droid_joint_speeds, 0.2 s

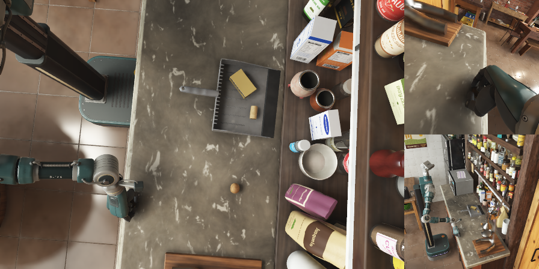R joints -33 47 8 102 2 -69 126, 313 -531 -4, 34 -6 -94, -18 -98 0, 5, tips 17 33 106, 18 62 108, 7 43 74, -10 41 66, -21 39 60. Torso joints 896. Camera 513 -368 1048, 0 9 -100, 100 8 1

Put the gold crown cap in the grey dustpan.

[-0.18, -0.03, 0.10, 0.08, -0.03, 0.04, 0.03, 0.94, 0.005, -0.001, -0.003, 0.000, 0.000, 0.000, 0.000, 0.000, 0.000, 0.000, 0.000, 0.000, 0.000, 0.000, 0.000, 0.000]
